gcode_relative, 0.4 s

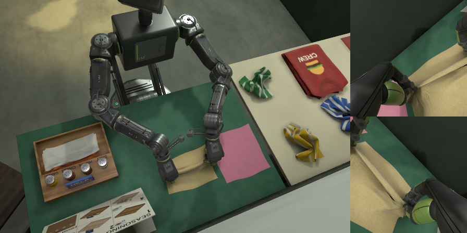R 683 -124 35, -2 -2 -100, 99 13 -3, 0, tips 18 47 121, 23 59 126, 6 54 124, -10 42 56, -22 42 51. L 690 60 74, 1 -1 -100, -100 8 -1, 0, tips 16 -49 122, 26 -48 125, 6 -48 123, -10 -43 56, -22 -42 51. Base. Camera 899 -331 1216, -36 27 -89, 39 91 11

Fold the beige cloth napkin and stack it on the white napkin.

T1 G91 G1 X1.2 Y-2.6 Z23.5 A-0.5 B0.7 C0.5 S0.3
